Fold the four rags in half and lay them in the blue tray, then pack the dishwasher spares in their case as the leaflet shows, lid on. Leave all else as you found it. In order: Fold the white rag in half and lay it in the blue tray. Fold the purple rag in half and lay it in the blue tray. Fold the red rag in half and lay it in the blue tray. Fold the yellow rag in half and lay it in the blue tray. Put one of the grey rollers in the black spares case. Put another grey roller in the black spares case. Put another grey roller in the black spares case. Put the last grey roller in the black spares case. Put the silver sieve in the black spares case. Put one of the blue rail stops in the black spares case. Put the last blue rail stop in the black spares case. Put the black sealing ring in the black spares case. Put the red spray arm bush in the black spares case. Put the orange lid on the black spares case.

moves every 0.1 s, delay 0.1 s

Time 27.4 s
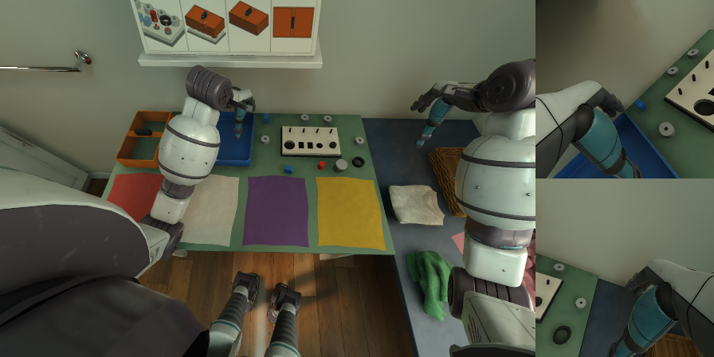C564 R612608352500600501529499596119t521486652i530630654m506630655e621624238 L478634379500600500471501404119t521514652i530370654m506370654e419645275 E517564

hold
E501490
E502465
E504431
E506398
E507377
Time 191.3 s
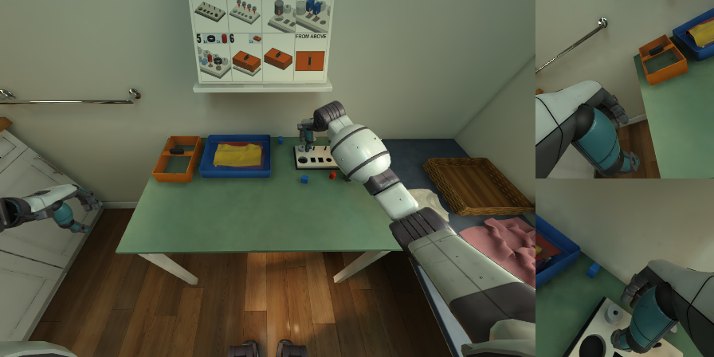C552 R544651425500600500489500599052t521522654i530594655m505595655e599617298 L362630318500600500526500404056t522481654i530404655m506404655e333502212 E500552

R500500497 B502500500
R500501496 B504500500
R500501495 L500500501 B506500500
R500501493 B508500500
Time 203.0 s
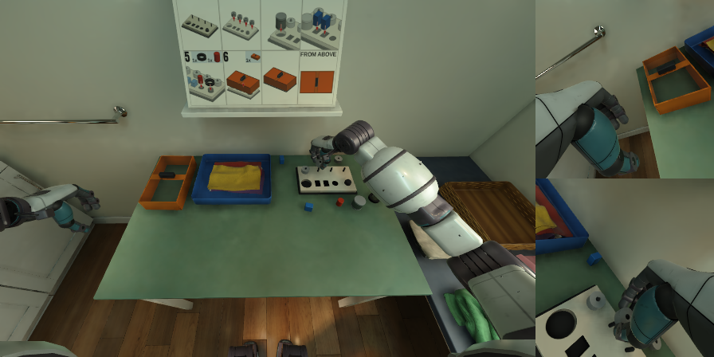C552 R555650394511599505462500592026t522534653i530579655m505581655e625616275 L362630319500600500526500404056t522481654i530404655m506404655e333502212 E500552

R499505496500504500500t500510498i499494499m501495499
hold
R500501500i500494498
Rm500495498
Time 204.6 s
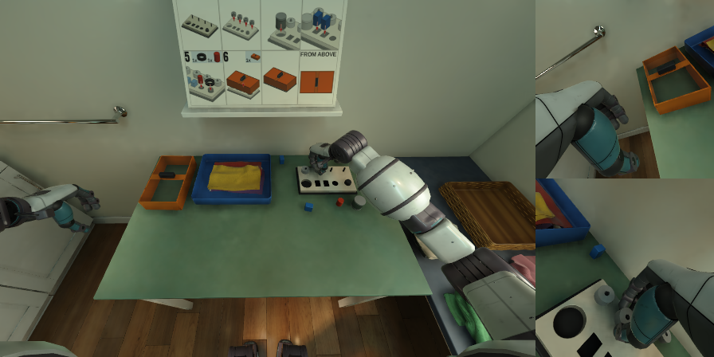C552 R555658393511599504465500594027t521533653i530579654m506581655e623619273 L362630319500600500526500404056t522481654i530404655m506404655e333502212 E500552

R500505500
R499503500
hold
Rt502513497i500494498
R500502500t502515496i500493498m500495498
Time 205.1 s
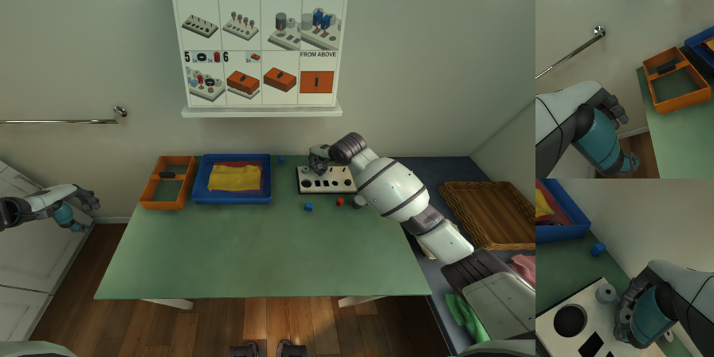C552 R555660393511599505465499594027t521533653i530579654m506581655e623620272 L362630319500600500526500404056t522481654i530404655m506404655e333502212 E500552

Rt502516496i500492498m500494498
Rt501512498i500494499m500496499
Rt500504500i500498500m500499500
Rt500499500i500501500m501500500
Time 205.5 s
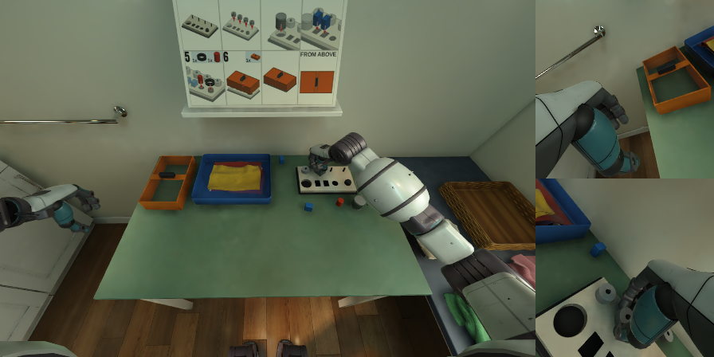C552 R555660393511599505465499594027t522533653i530579654m505581655e623620272 L362630319500600500526500404056t522481654i530404655m506404655e333502212 E500552

Rm500501500
Rt500500499i500502500
Rt500499500m500502500
Rt500498500i500505500m500503500
Rt500494500i500510501m500507500
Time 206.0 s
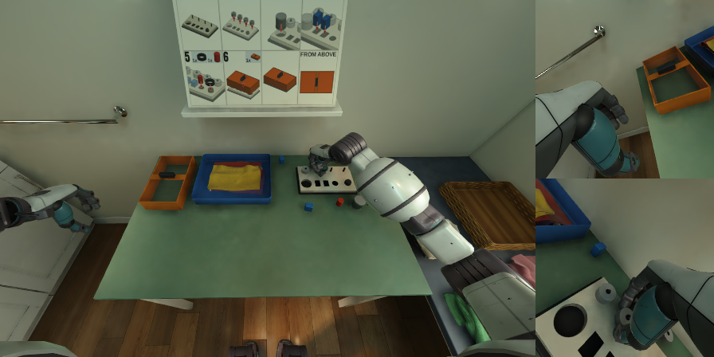C552 R555660393511599505465499594031t521530653i530579654m505583655e623620272 L362630319500600500526500404056t522481654i530404655m506404655e333502212 E500552

Rt500492500i500516501m500509500
Rt500492500i499518501m500509500
Rt500496500i499516500
Rt500499500i500511500
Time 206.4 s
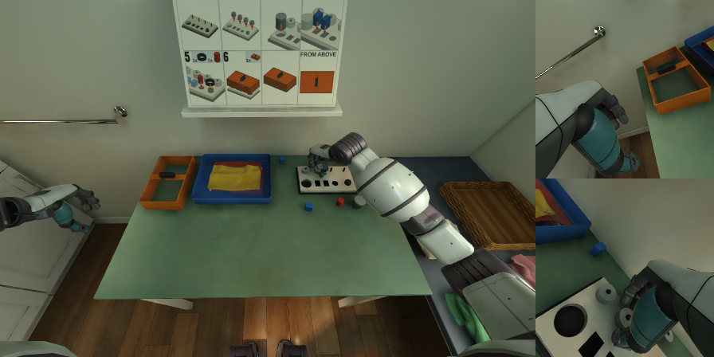C552 R555660393511599505465499594052t521522653i530595654m505593655e623620272 L362630319500600500526500404056t522481654i530404655m506404655e333502212 E500552

Ri500504500
Ri500495501
R500500500i500493500
Ri500494500
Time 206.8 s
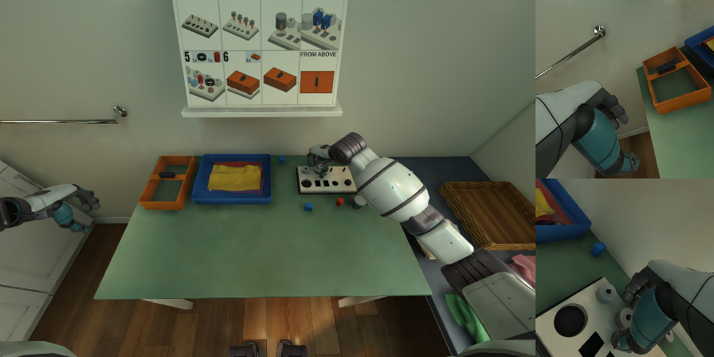C552 R555660393511599504465500594055t521521653i529599655m505595655e623620272 L362630319500600500526500404056t522481654i530404655m506404655e333502212 E500552

Rt501501500
hold
R500498500i501498500
R500493500i501497500
R502487501500499500500
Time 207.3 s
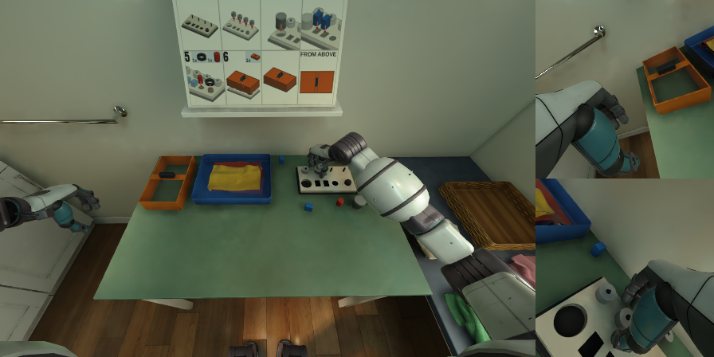C552 R555659393511599505465500594052t522522653i530595655m505595655e623620273 L362630319500600500526500404056t522481654i530404655m506404655e333502212 E500552

R507482504500495500500i500499500
R512480507500492500500
R518483510499488500500
R522488513499485500500i500501500
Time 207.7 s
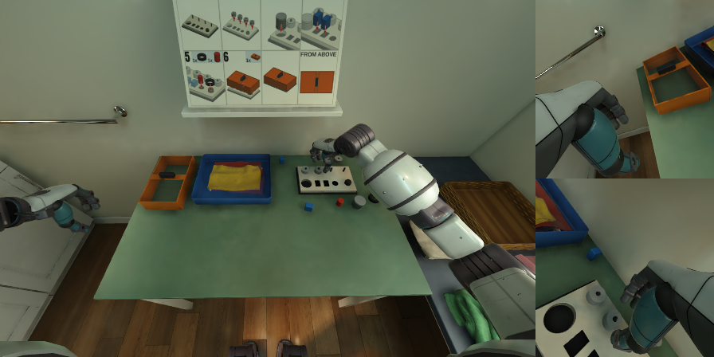C552 R559651396511599506455500589052t522522653i530593655m505595655e627614275 L362630319500600500526500404056t522481654i530404655m506404655e333502212 E500552

R525494515500483500500
R526498515500483501500
R526500515500482501500
R526500517500482501500
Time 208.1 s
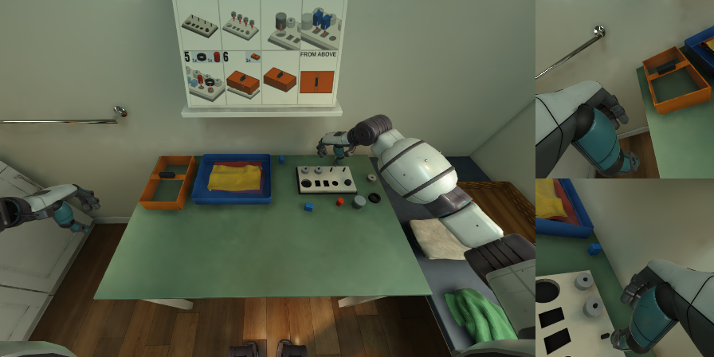C552 R570650402510599508434500576052t522522653i530594655m505595655e632607278 L362630319500600500526500404056t522481654i530404655m506404655e333502212 E500552

R525502517500482500500
R524502517500481500500
R521503516500481500500
R519505516499482501500
